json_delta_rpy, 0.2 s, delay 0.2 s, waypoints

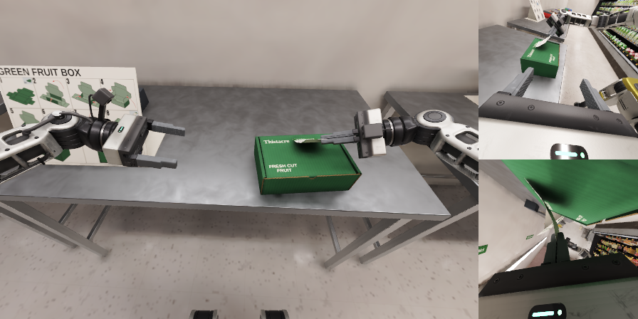R 486 -229 151, 20 92 -35, -81 -4 -58, 0. L 418 141 193, 3 -97 -25, -100 -3 0, 92. Base. Head 0 48. Camera 119 0 482, 67 0 -74, 0 -100 0

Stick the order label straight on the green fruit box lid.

{"right": {"position": {"x": -13.5, "y": -0.7, "z": -36.3}, "rotation": {"roll": -0.6, "pitch": 8.0, "yaw": -0.1}}, "left": {"position": {"x": 0.0, "y": 0.0, "z": -0.1}, "rotation": {"roll": -0.1, "pitch": -0.1, "yaw": -0.2}}, "base": {"forward": -0.3, "left": 0.0, "turn_left": -0.1}, "head": {"pan": 0.0, "tilt": -0.3}}
